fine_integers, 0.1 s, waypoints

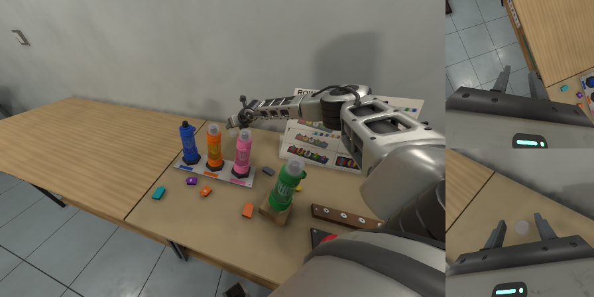R 672 -407 864, 70 -3 -71, -4 -100 0, 60. L 460 358 1111, 49 8 -87, 17 -98 0, 39. Base. Head -29 40. Camera 115 -41 1267, 67 -37 -64, -48 -88 0
67236,-40743,86354,28930,-509,11852,5951,45989,35783,111114,-29848,-2621,-7973,3868,0,0,0,-4977,6984

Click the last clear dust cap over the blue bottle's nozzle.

67231,-40696,86093,28905,-513,11913,5951,45975,35737,111087,-29850,-2622,-7969,3868,1,-2,-5,-4949,6984
